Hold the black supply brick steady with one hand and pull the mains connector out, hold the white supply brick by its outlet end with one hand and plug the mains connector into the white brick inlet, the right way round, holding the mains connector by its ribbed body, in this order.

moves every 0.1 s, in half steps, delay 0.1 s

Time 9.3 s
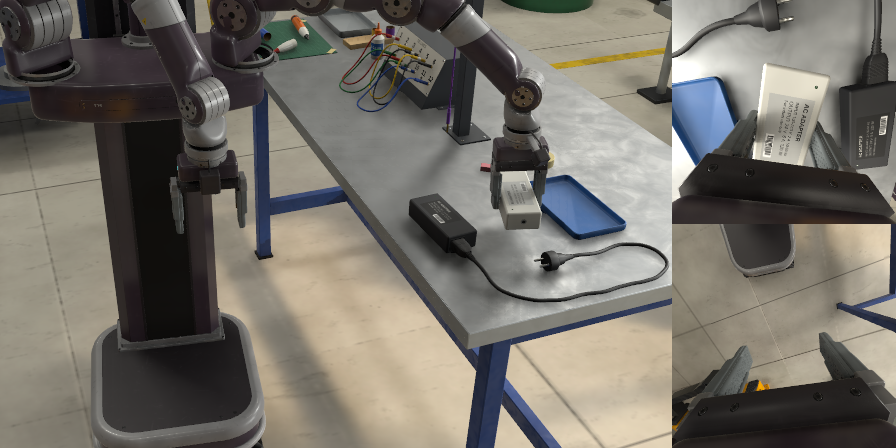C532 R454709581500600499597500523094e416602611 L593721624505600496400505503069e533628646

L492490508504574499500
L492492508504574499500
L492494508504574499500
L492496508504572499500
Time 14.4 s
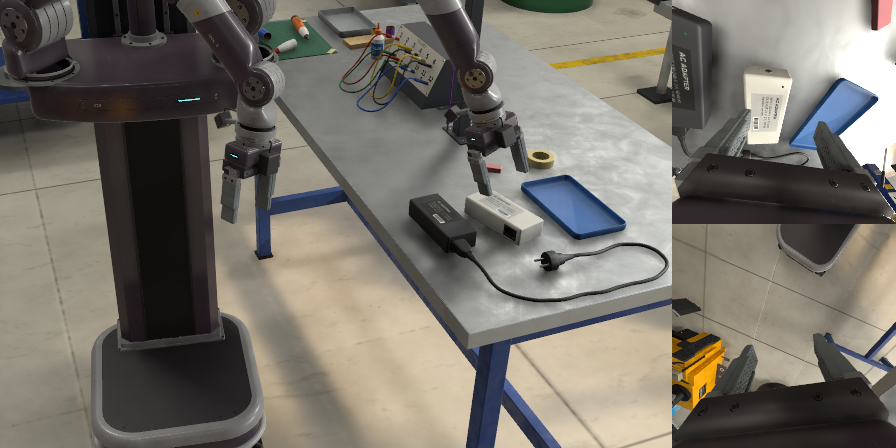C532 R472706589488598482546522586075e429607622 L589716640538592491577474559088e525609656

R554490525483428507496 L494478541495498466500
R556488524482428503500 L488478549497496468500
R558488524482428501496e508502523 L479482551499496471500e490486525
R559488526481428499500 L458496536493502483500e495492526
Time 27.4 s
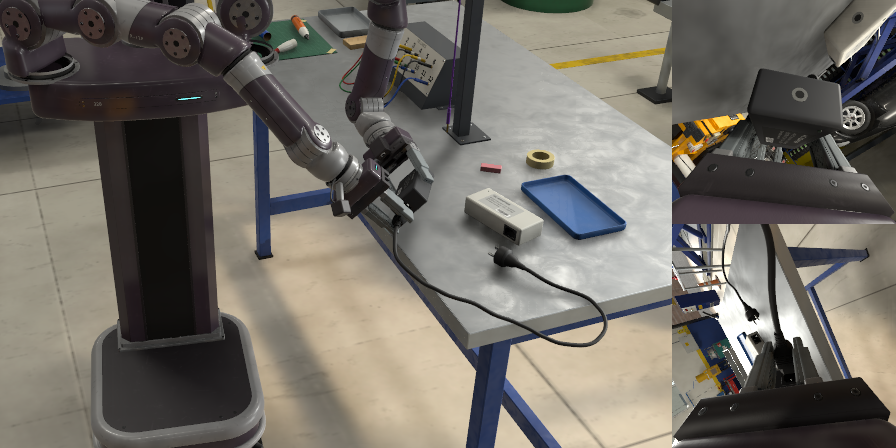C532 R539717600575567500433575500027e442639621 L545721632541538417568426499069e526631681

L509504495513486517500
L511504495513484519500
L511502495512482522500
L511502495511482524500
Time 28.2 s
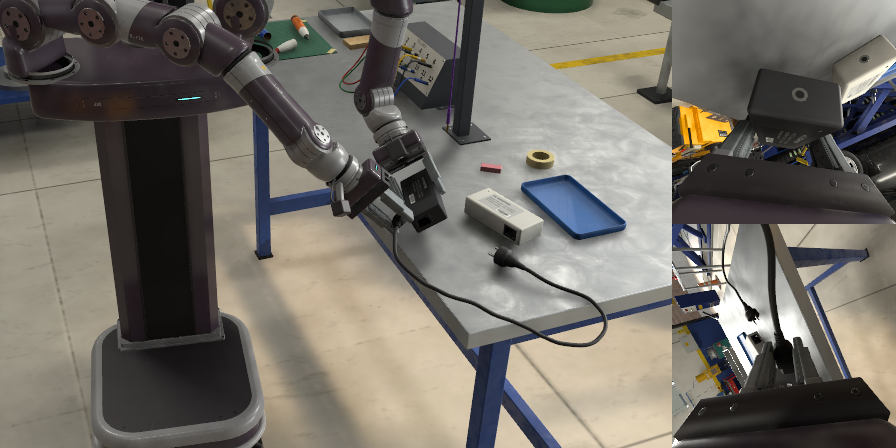C532 R539717600575567500433575500027e442639621 L551724629541565436588452508069e525618667

L511502495502482524500
L511502493500482525500
L511500493499482525500
L509500494497484526500
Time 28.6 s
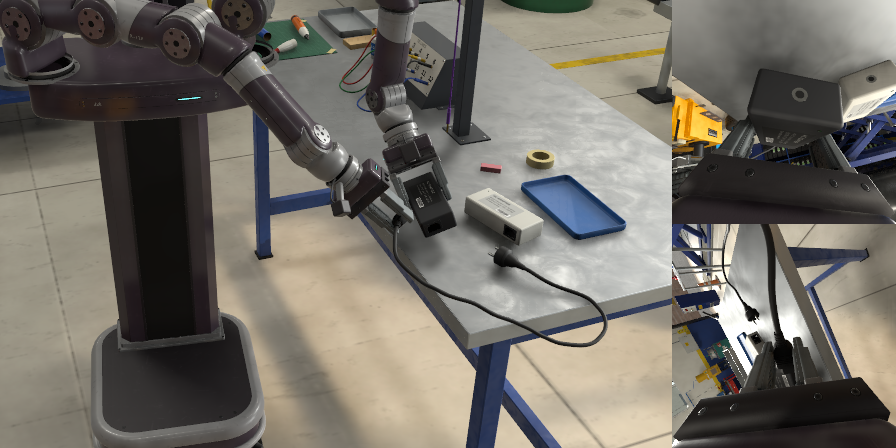C532 R539717600575567500433575500027e442639621 L553726627537572442593467519069e525616663

L509500494494484524500
L508498492494484524500
L508498492492484525500
L510500491490484523500
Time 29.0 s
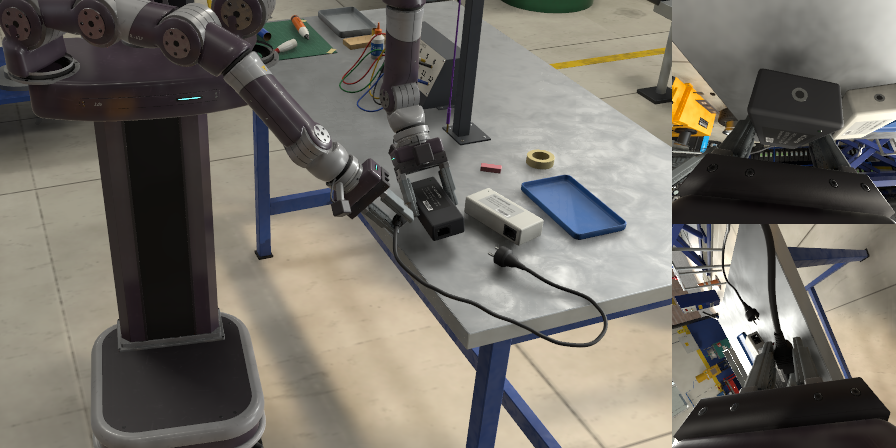C532 R539717600575567500433575500027e442639621 L556727625529577443594488532069e527614661

L507512494491486519500
L505522497493490512500
L502522499495494505500
L498514501
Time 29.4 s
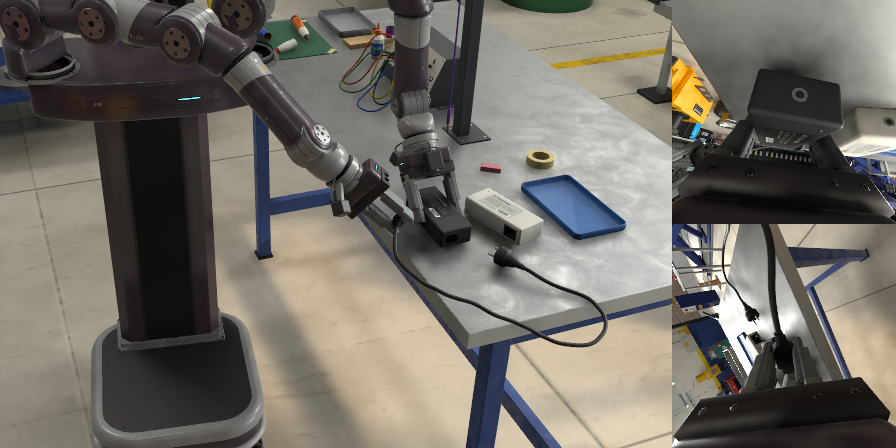C532 R539717600574567500433574500027e442639621 L558731624525577441592500540069e530619660

hold
hold
hold
L496498501502500499519
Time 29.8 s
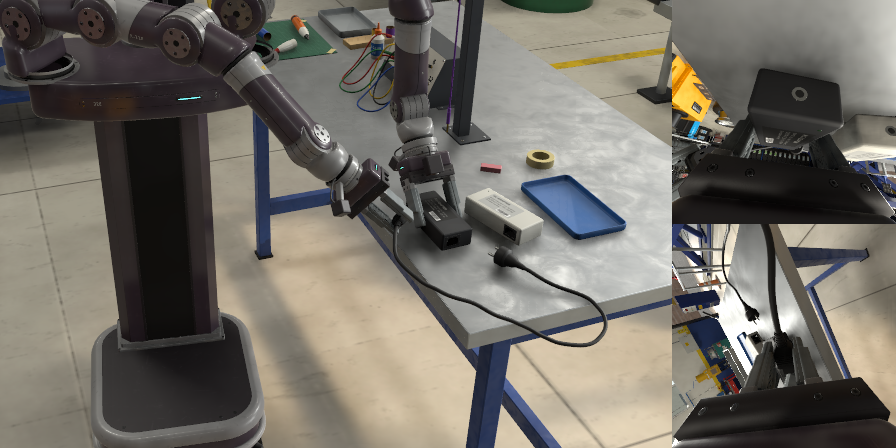C532 R539717600575567500433575500027e442639621 L558732624526576441592500540069e530620661

L496500501
hold
hold
hold
L497490505
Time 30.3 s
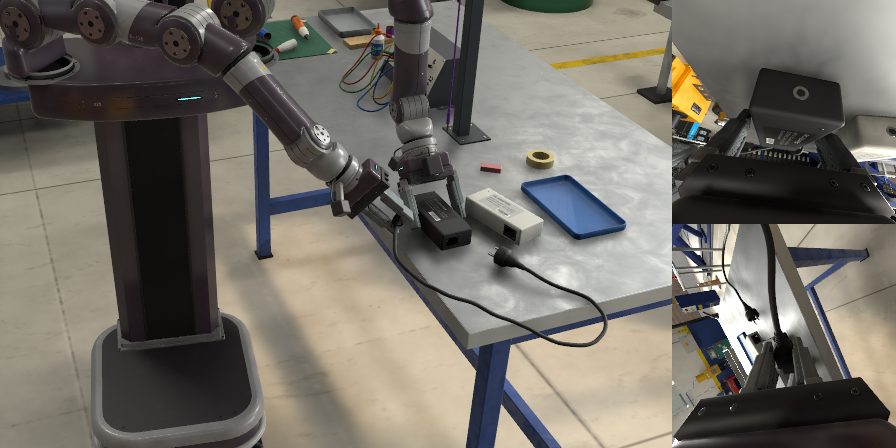C532 R539717600575567500433575500027e442639621 L557732624526576441592499540088e530620660

L494480510
L492462517
L490442523
L501436529498498501500
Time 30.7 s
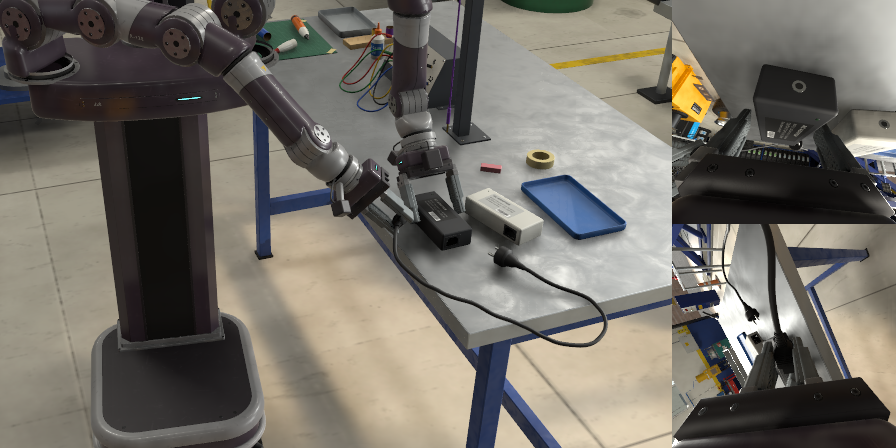C532 R539717600575567500433575500027e442639621 L557727626526577441591499540088e528613663

L526438534496492499500
L559456534494484500500
L587478530493478498500
L598494527493476496500
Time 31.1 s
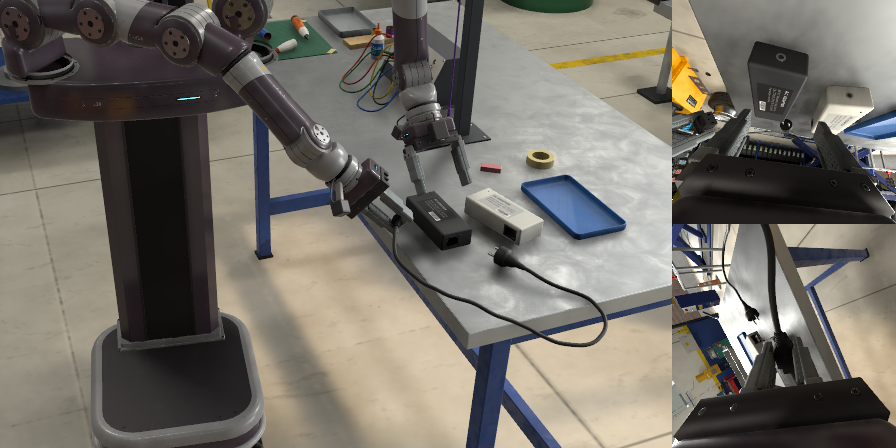C532 R538717600575567500433575500027e442639621 L562717632530575441589500546088e527607668

L594500525492478494500
L569506519495482495500
L536512509
L513512503499496498500
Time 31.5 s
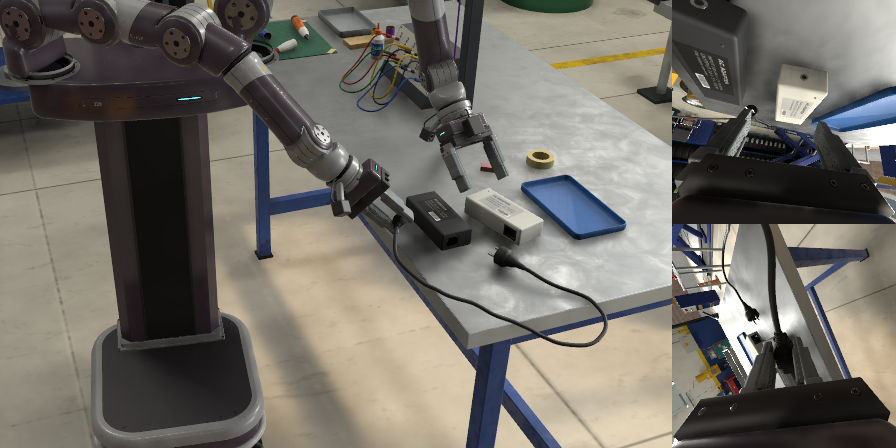C532 R539717600575567500433575500027e442639621 L582718637541571443581501559088e531613671

L502506499
hold
hold
hold
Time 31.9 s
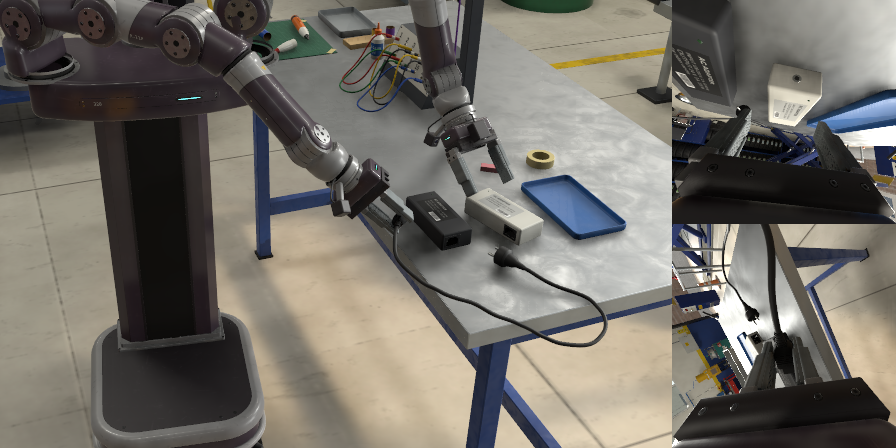C532 R539717600575567500433575500027e442639621 L583719637542571443580501560088e532615671

L498506501
L500516500
R496498501 L502530499500498500500
L504538499
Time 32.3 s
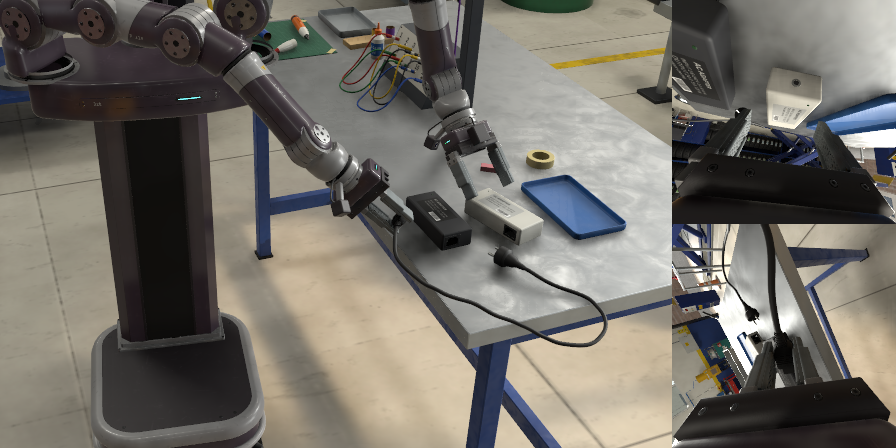C532 R539717600575567500433575500027e442639621 L583723637542571443580501560088e533618670

L504540499
L503536497
L501528498501498498500
L499518498
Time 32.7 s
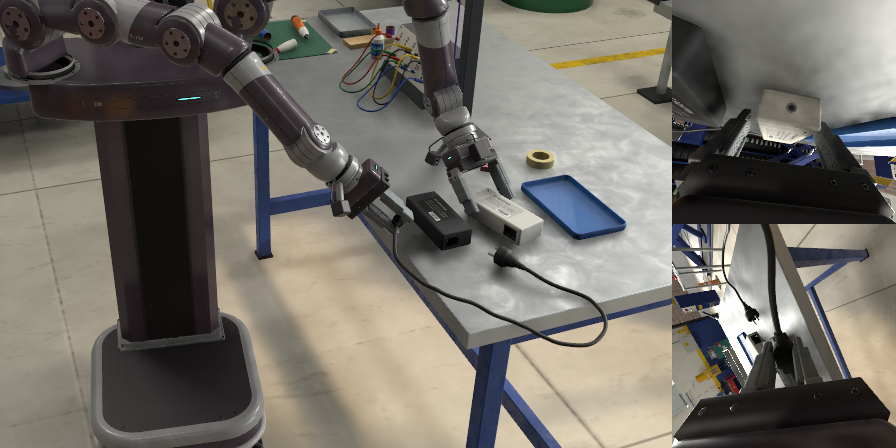C532 R539718600575567500433575500027e442639621 L585730636542571444580500561088e535624670

hold
hold
hold
L499498502498500501460
L499498502498500501460
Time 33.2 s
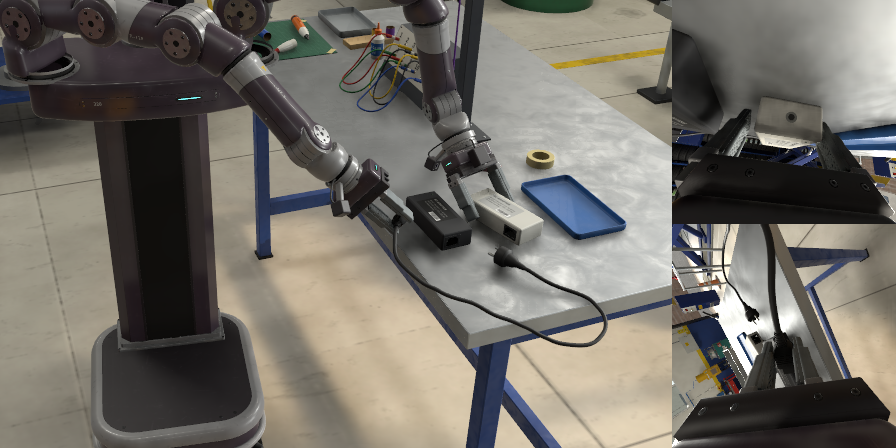C532 R539717600575567500433575500027e442639621 L585732636543571444579500561088e535627669

L498498501500500500460
L498496501500500500490
L498496501500500500490
L498496501500500500490
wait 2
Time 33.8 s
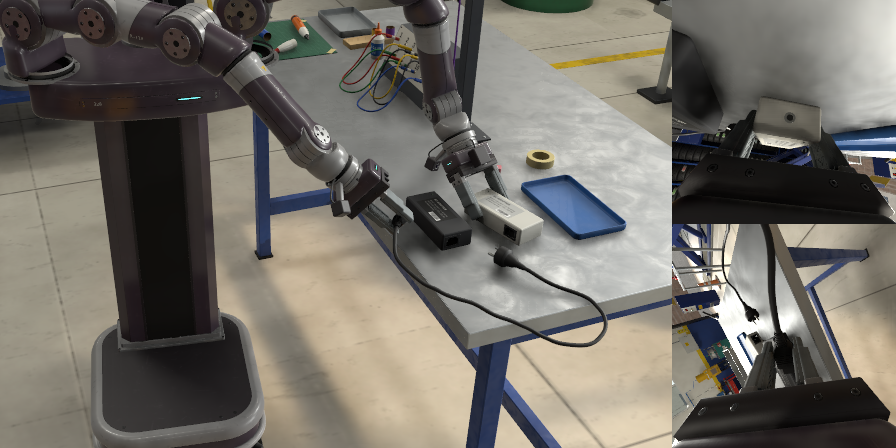C532 R539718600575567500433575500027e442639621 L585732636543571444579500561069e535627669

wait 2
R495494503504504499500 L496484501
R495490503509510502500 L496470501
R493486504517516502500 L498446501499502498500
R489484505523520502500 L492430502501502496500
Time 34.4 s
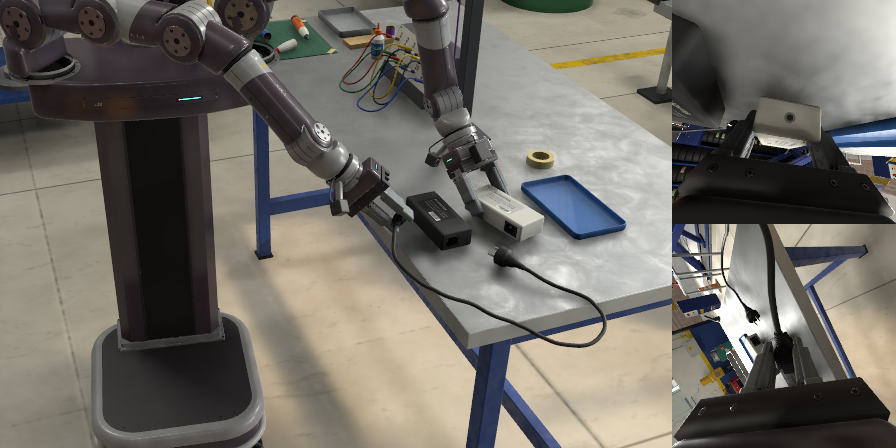C532 R539716600574567500433574509027e442637621 L585727636543571444579500561069e534622669

R489482505525522501500 L485432504505504486500
R489482507525522500500 L474450505507510480500
R491482506527524499500 L466470505506512476500
R491480506527524499500 L464484505507512473500
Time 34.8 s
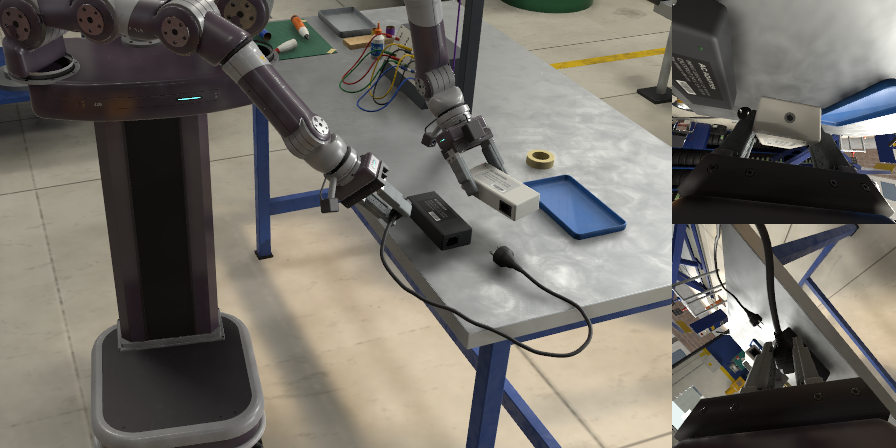C532 R537713601574567501436570531027e442634621 L581718636547569445582489557069e530613669

R493480506528524497500 L462490504506514469500
R491480506526522495500 L462488504504514470500
R491480505525522493500 L458488505500512469500
R491478505525522491500 L460486505498512469500
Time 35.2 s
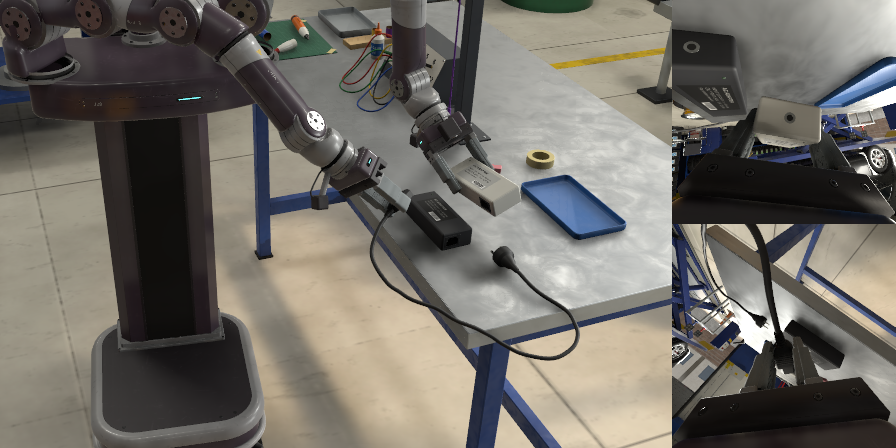C532 R536709602576565502446562557027e441629621 L572716637557559443582467547069e526614671

R493478504527522491500e498494501 L457488503494512471500e508528521
R493480506526522489500e495490503 L459486503492512471500
R493480506526522489500 L457486503490512472500
R495478503524522487500 L457484501488512470500
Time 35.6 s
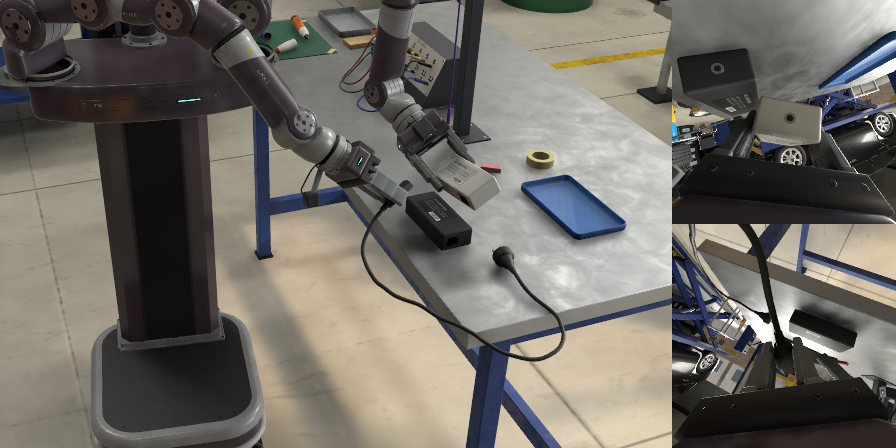C532 R536706603580559501459554574027e440627621 L565714638562546436578454542069e527618674

R495478503523522486500 L453486502484512471500
R495478503521522484500 L455486502483512474500
R495482503517516487500 L461486502484510479500
R494488502512512491500 L468488503487508483500
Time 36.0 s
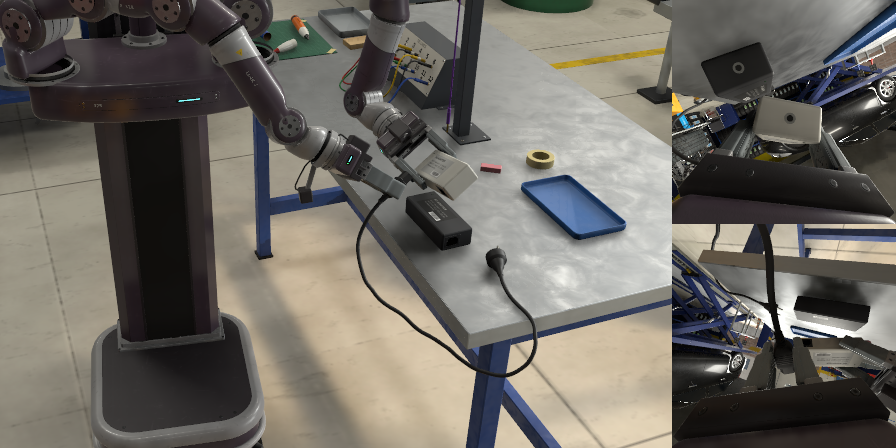C532 R535702603586551498477543587027e439624622 L556712638563527427572443541069e527627681

L480492501491504490500
R498496501
hold
hold
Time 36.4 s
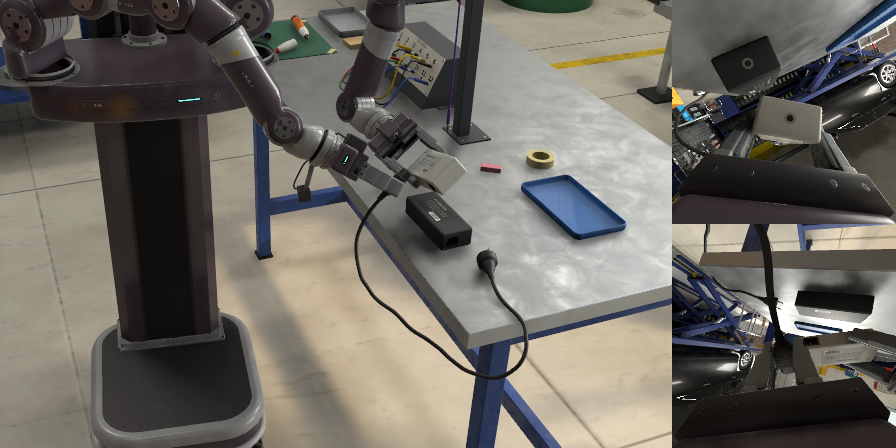C532 R535701603587549496481541589027e439624623 L553711638562520424570441541069e527632685

hold
hold
L498494501498500499500
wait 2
R502504506
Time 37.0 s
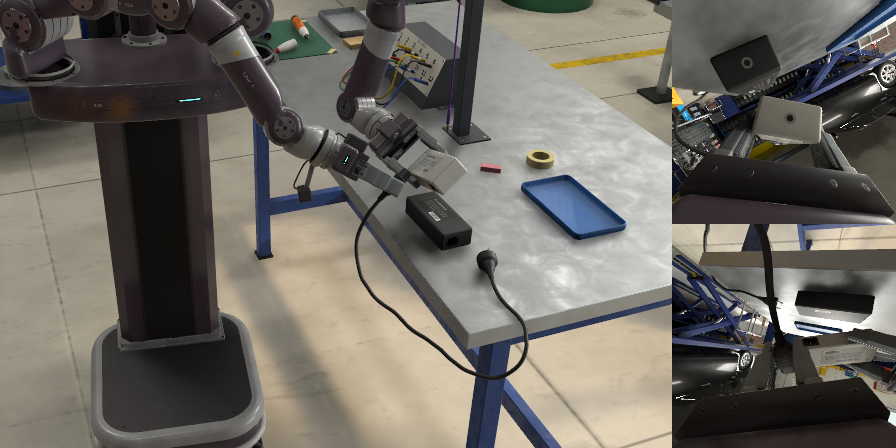C532 R535701603587549497481541589027e439624623 L553711638562520424570441542069e527632685

R507514511502500501500
R513528517504498501500
R519538524504496501500
R523544525504496501500
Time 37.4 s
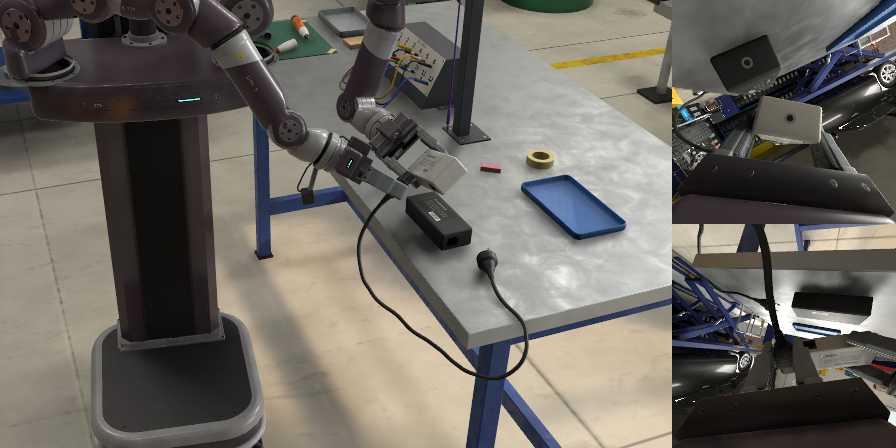C532 R537704605587549498480539590027e440627623 L553711638562520424570441542069e527632685

R523544525505496503500
R521538525
R521530523502498501500
R517514516
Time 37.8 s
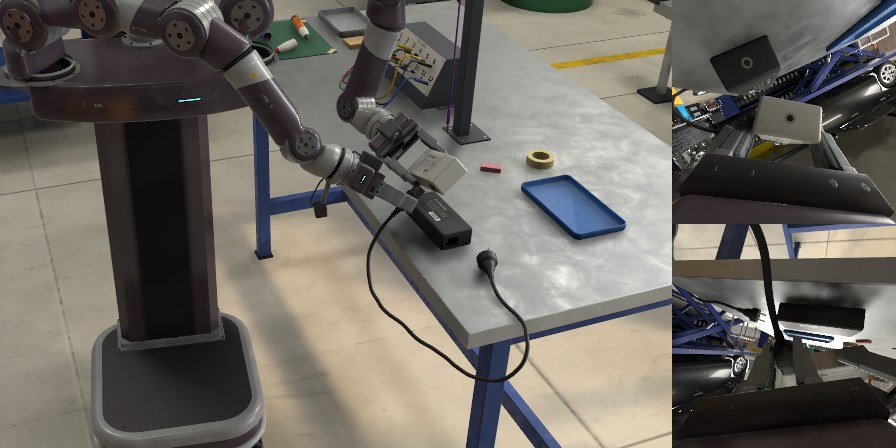C532 R542714610586551502477536590027e443638625 L553711638562520424570441542069e527632684

R513500509
R505494505
hold
hold
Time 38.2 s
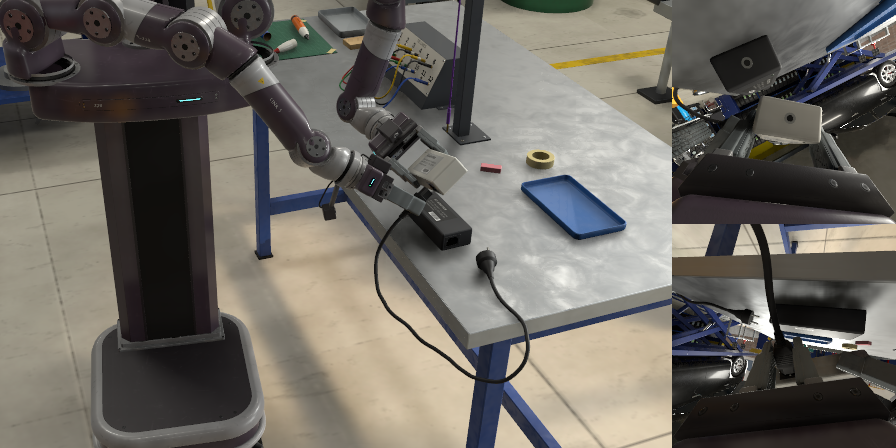C532 R546716612586551503476535591027e444643626 L553711638562520424570441542069e527632685

hold
hold
hold
hold
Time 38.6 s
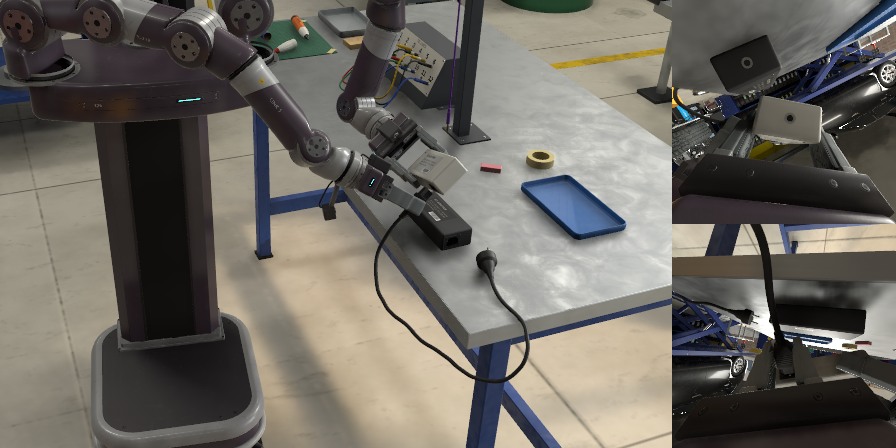C532 R546716613586551503476535591027e444643626 L553711638562520424570441542069e527632685

hold
hold
R501496502
R505494505498500501500
R505492505
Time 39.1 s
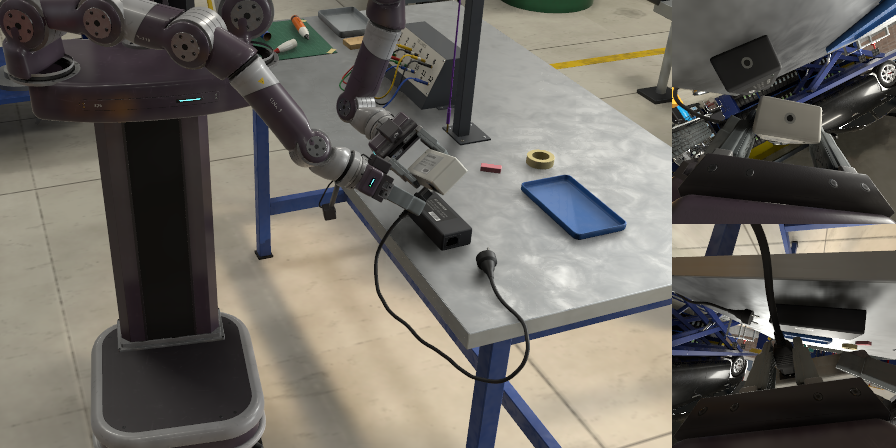C532 R546716613586551503476535591027e444643627 L553711638562520424570441542069e527632685

R505492505
R503492505 L496496501
R504490507 L496498501499502498500
R506488507 L496498499
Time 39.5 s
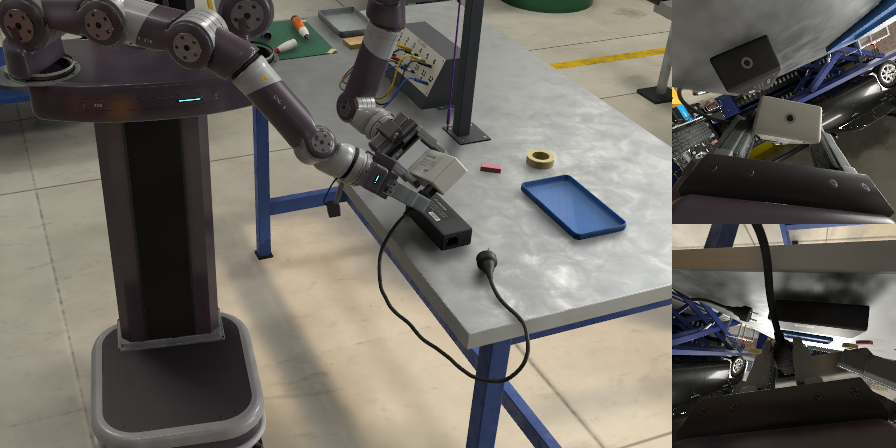C532 R548715613586551502476535590027e445643627 L553711638562520424570441542069e527632685

R505488505 L494498500500502500500
R505488505499498498500 L491500498502504501500
R506486507
L491500496502508499500
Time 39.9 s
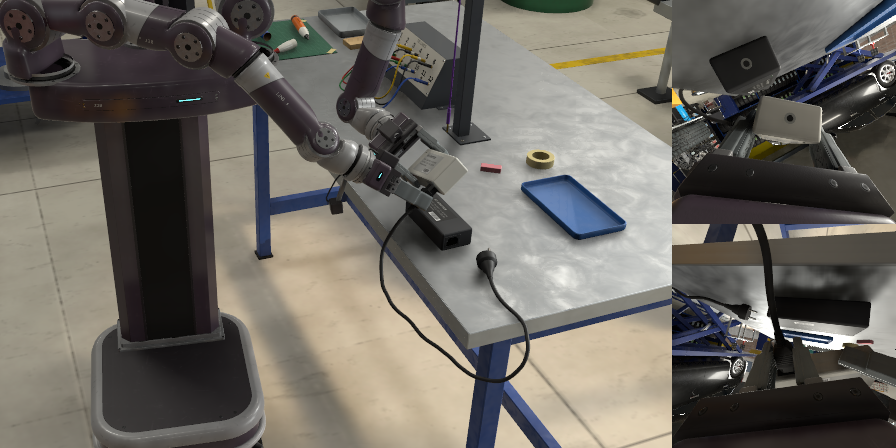C532 R549714614585552502476536590027e445643628 L554711638563520425569441542069e527632685

hold
hold
hold
R506486507 L486502495504508501500
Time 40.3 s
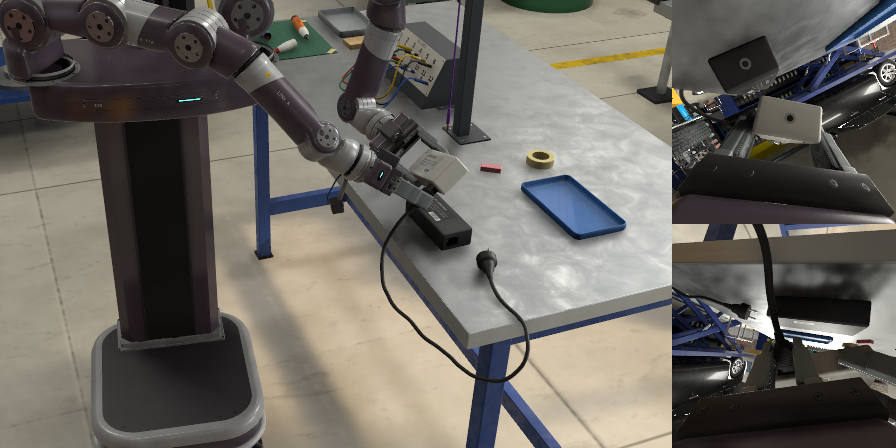C532 R549714614585552502476536590027e445643628 L554711638562519424569441542069e527632685

R508482508 L486504493506510500500
R510480508 L484506494508512500500
R510480508 L484506494511514501500
R511478510 L481508493513516501500
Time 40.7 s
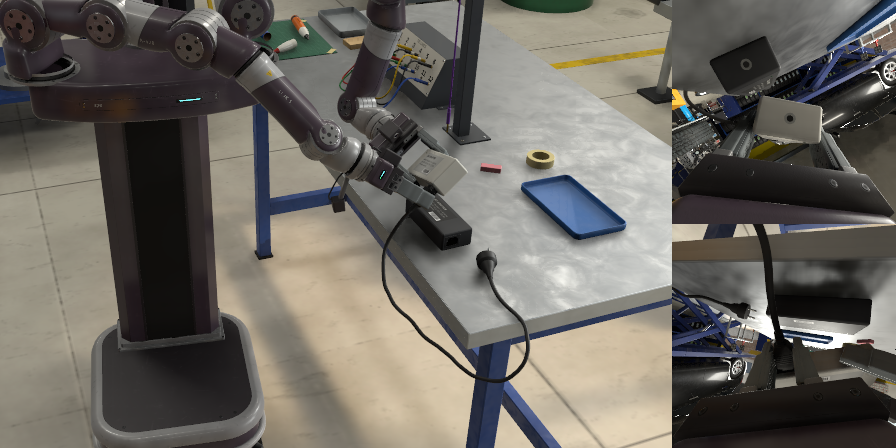C532 R550713614585553502476535590027e445644628 L553711638561520424570440540069e527632685

R513476509 L481508491515518500500
R515474510 L479508491515520500500
R513474511 L478510489513520503500
R516472512
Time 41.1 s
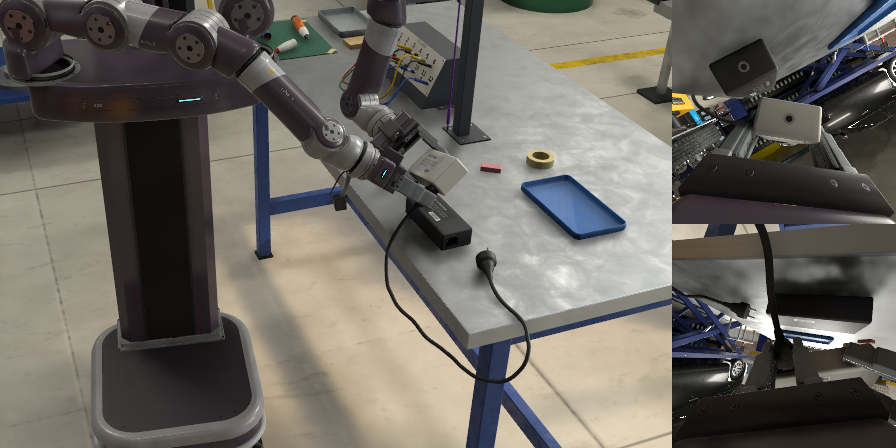C532 R551713615584554502476535590027e445644629 L553711638559523423570437535070e526630685

R518470514 L476512488511518503500
L474512486513520503500
R516468512
R516468512
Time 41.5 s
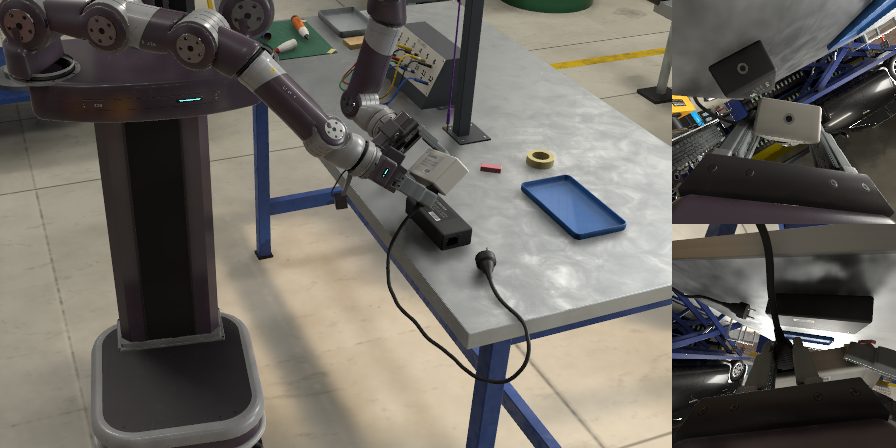C532 R551713615584554501476535591027e445644629 L553711638559523423569437534070e526630686

hold
hold
hold
R510478508500498494500 L479508491507514504500
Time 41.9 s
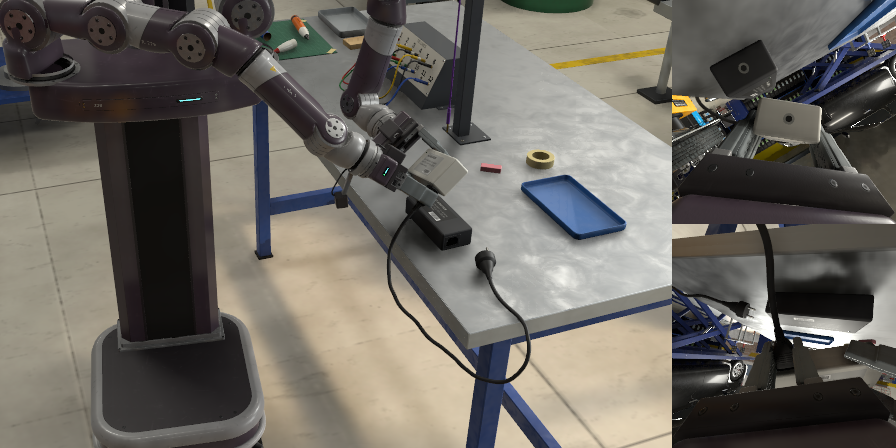C532 R551713615584554501476535590027e445644629 L553711638559523423569436534070e526630686

R506484507501498496500 L484502494505510503500
R501490502499500498500 L489498499502506501500
R498498499 L494494502499504498500
R495502497 L494494502499502498500
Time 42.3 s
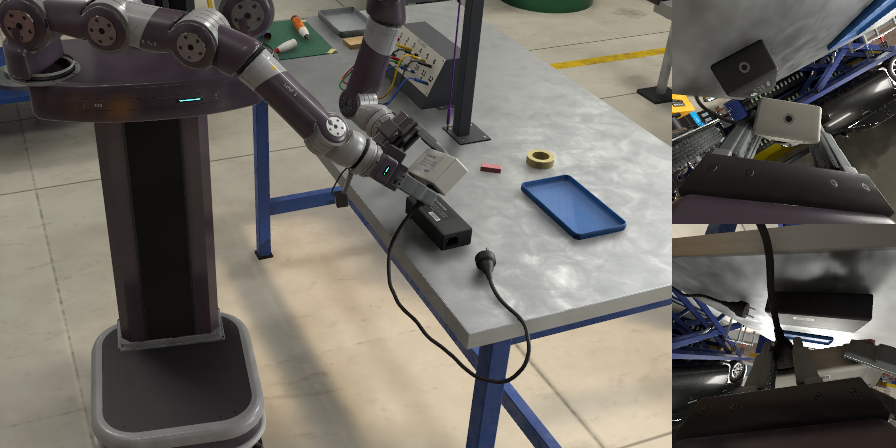C532 R551712615584555501476535590027e446644629 L553711638560523423569437535070e526630685

R491504496
R488504493
R490504492
R492504494
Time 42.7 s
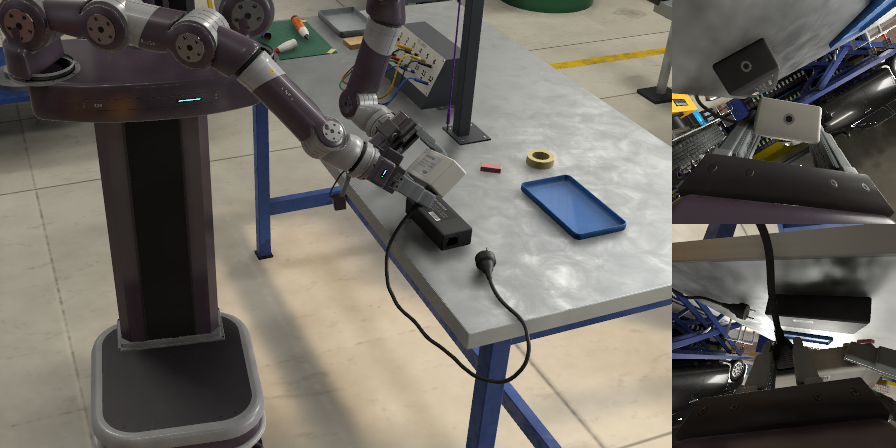C532 R550713615584554502476535591027e445644629 L552711638558523422569436533069e526630686

hold
hold
L502494506
hold
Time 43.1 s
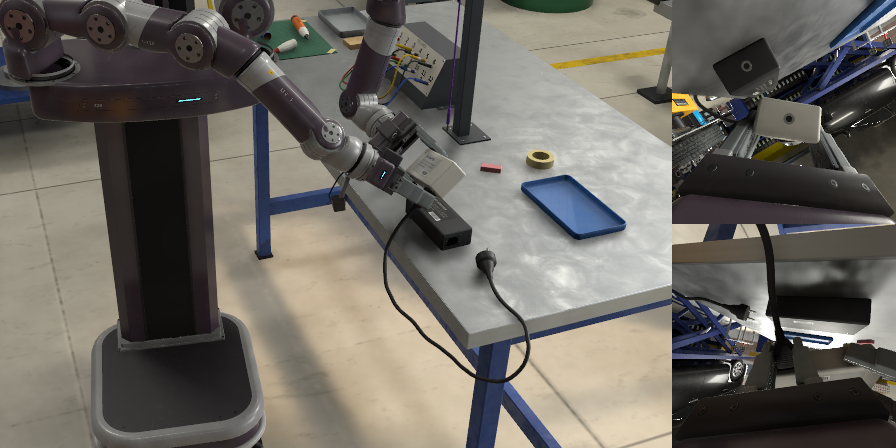C532 R550714614584554502476534591027e445644628 L552711638558523422570436533069e526630686

R495500497496500501521
R498496499
R501496502
hold
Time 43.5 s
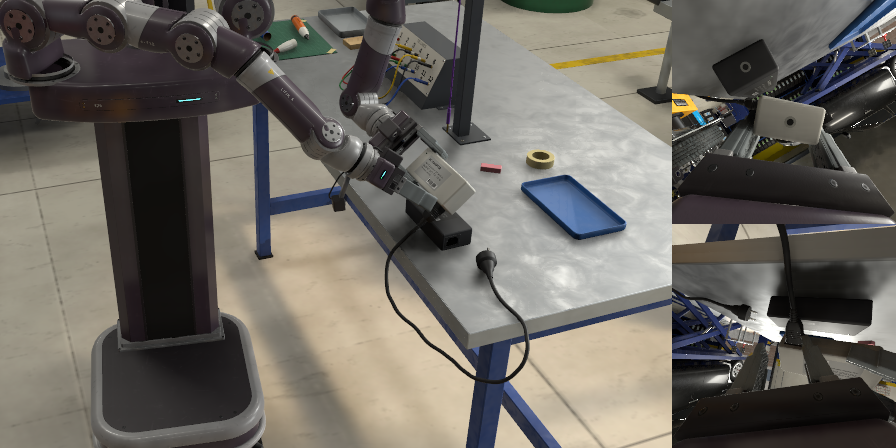C532 R550713614584554501476535590048e445644629 L553711638559523422570437534069e526630686

R494494502
R484488500
R469480502
R455470502
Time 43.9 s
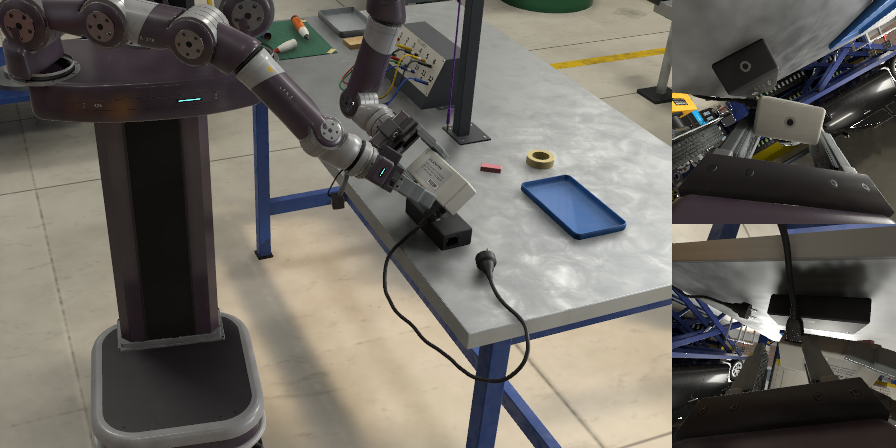C532 R549712614584554501476536590048e445642629 L553711638558523422570437534069e526630686

R451466501
R459474501
R473484501
R486492502
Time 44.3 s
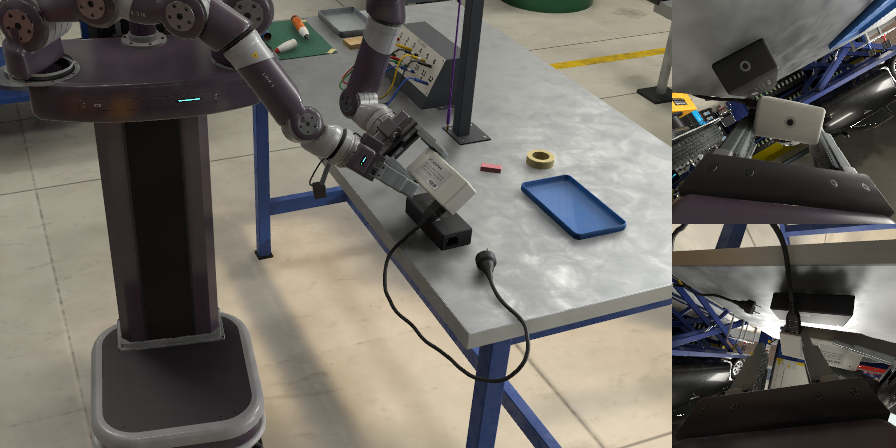C532 R541707614584554501476536590048e443630628 L553711638559523422570437534069e526630686

hold
hold
R498498501500502500500
hold
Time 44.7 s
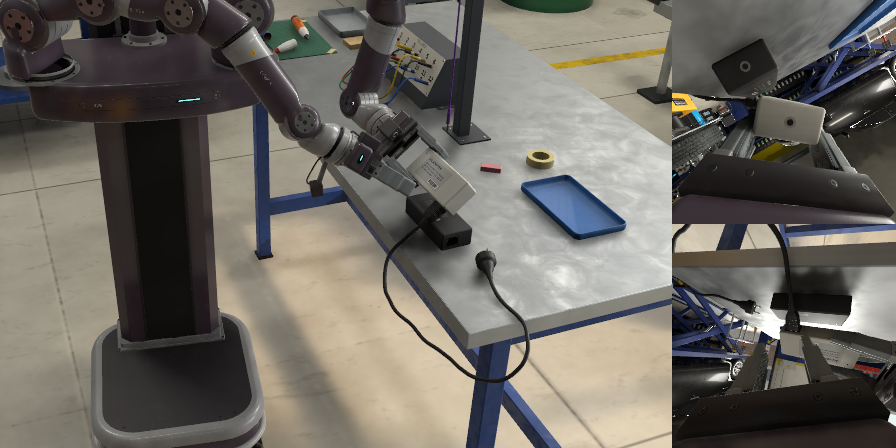C532 R540706614584554501476536590048e442628628 L553711638559523422570437534069e526630686

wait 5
R498498501
hold
hold
R490492503 L498502501498498507500
R483482505 L500508500496498516500
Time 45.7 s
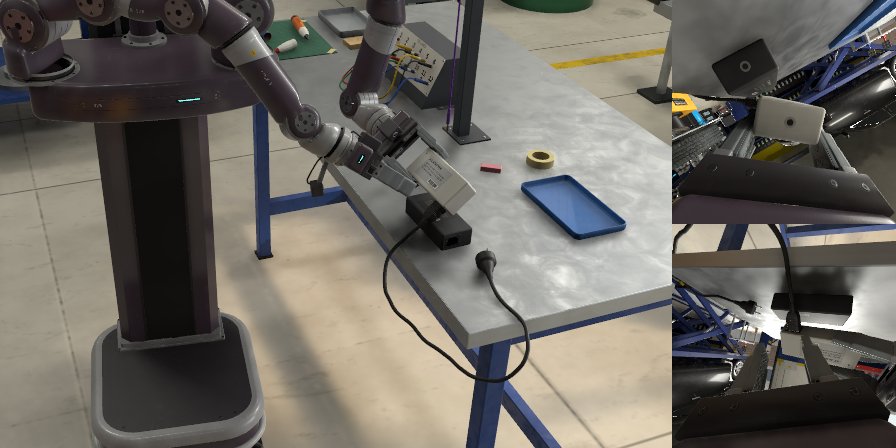C532 R540706614584554501476536590048e442628628 L553711638558523422570437534069e526630686

R471470508 L499512498496496522500
R461460510 L499514498498496523500
R455454510 L499516498499496527500
R455454510 L499516498499496527500
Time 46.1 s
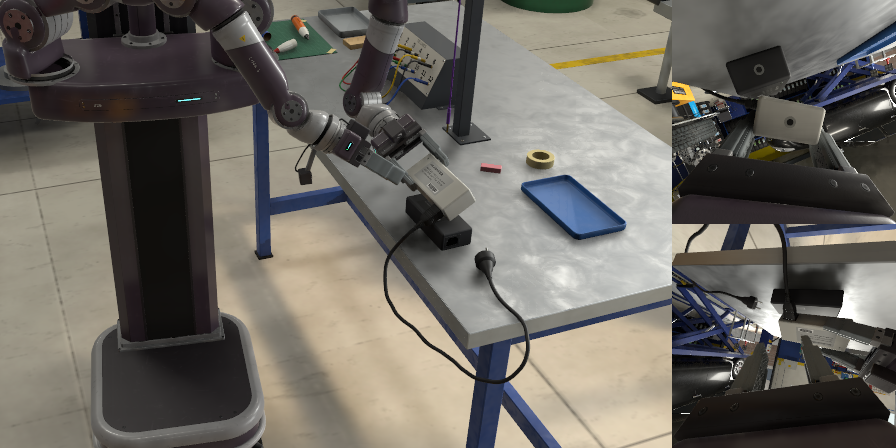C532 R532699616584554500476536590048e438617629 L553715638555531422580454538069e527629685

R455454510 L499514498501494529500
R457456509 L499510498501496529500
R467466507 L499508496500498531500
R477476506 L498508494500500531500
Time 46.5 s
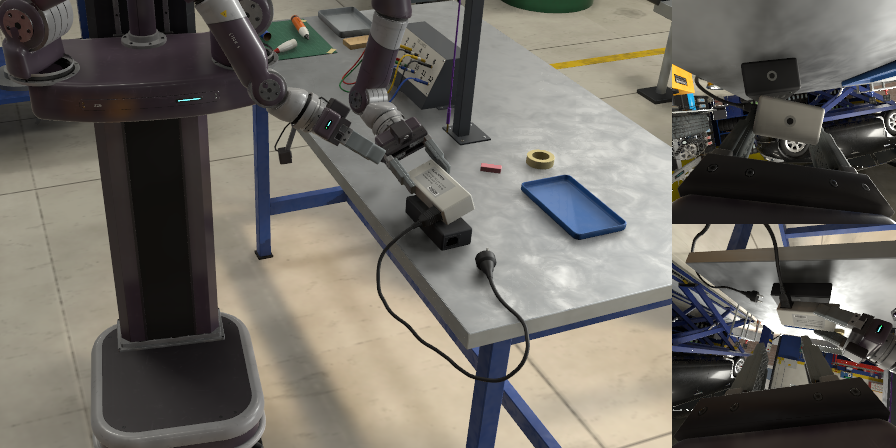C532 R524690618584554500477536590048e433606630 L554717637550540423586473542069e528626683

L499508496501500529500
L497508497501500529500
R498498501 L497510497503500526500
L497508497502500524500
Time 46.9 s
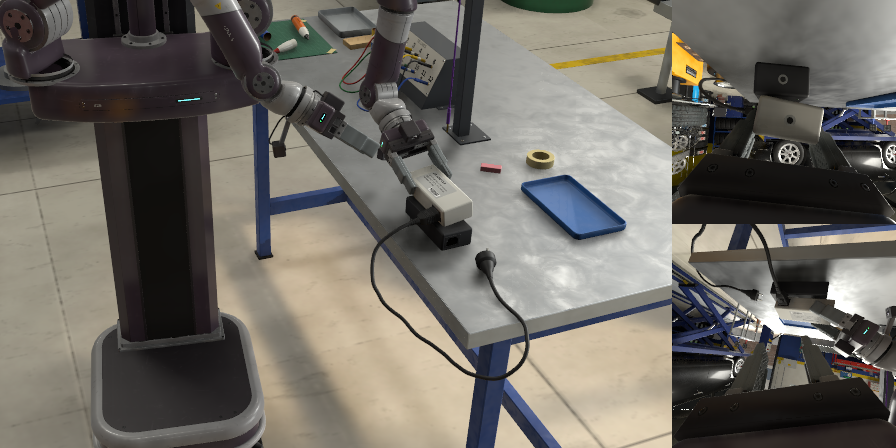C532 R523689618584554501476536590048e432605630 L554719637542547423590489543069e529623682

L499506496503502520500
L497504497502502514500
hold
L498500499503500503500
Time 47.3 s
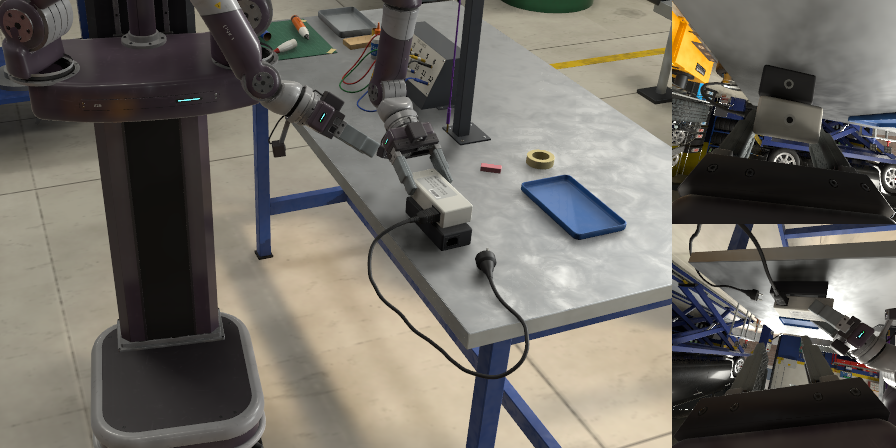C532 R523689618584554501476536590048e432605630 L554720636536552422591501543069e529622681

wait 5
R498498499
hold
hold
hold
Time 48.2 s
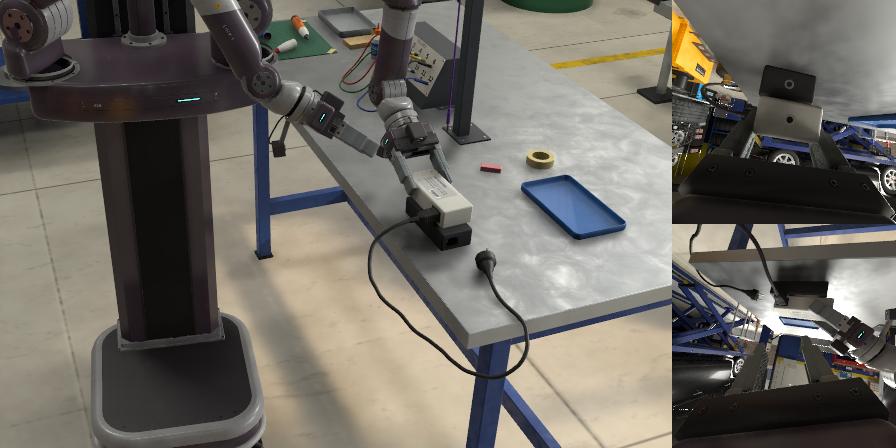C532 R523689618584554501476536590048e432605630 L554720636536552423590501543069e529621681

L498500501501500502517
L498502501
hold
L499500498
R498498501 L501500489507500502500
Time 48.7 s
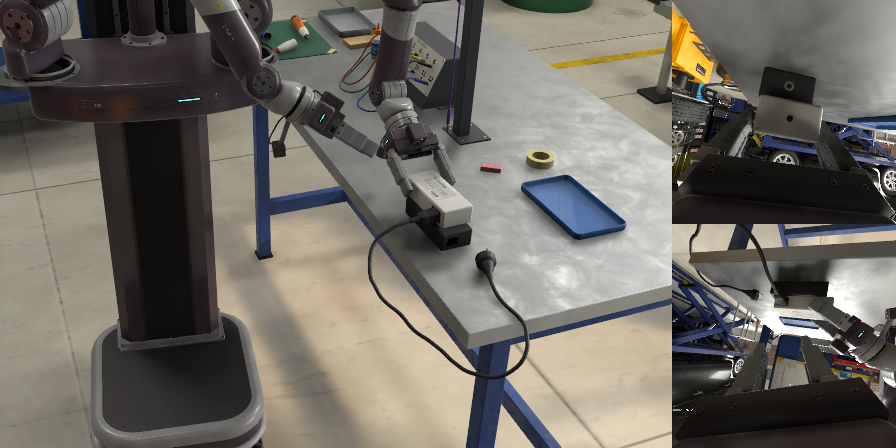C532 R523689618584554501476535590048e432605630 L554721636536553423590501543086e530622681

L505502480514500505500
L509502473521500509500
L513504470523500510500
L511504472523500508500
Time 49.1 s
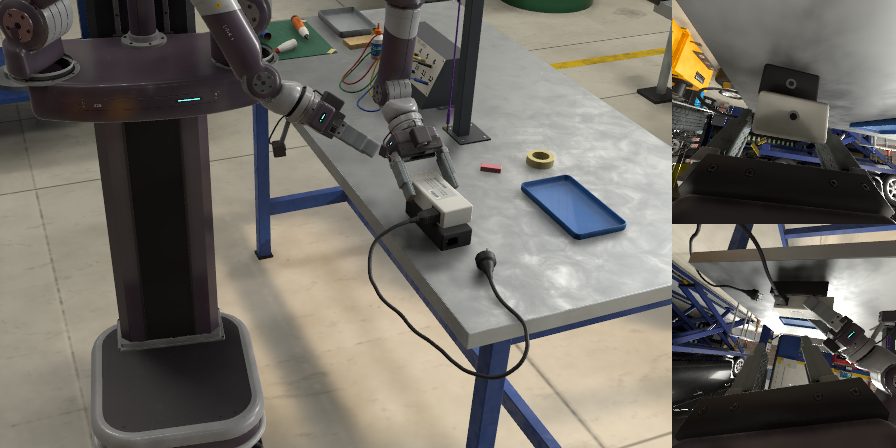C532 R523689618584554501476536590048e432605630 L555721632533560428590501543086e529618675

L508502477518500506500
L503500487511500503500
hold
hold
